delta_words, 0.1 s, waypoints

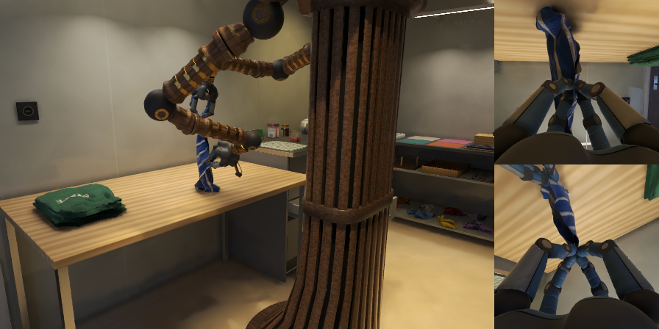R -230 153 1684, -26 93 25, -80 -35 48, 1, tips 0 -13 173, 11 1 172, 0 8 171, -8 -2 171. L -171 351 1599, -68 45 58, -22 63 -74, 0, tips 0 7 181, 14 -5 181, 2 -11 182, -11 1 184. Base. Camera 1319, 0 22 98, 100 0 0

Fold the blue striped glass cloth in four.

R left 4 down 1 away 4 ccw 5 tipright 2 close 1t500519486i471499478m501474480r526503480 L right 6 up 13 near 3 tipaway 0t500464472i449505457m498553454r559499453 B500500500
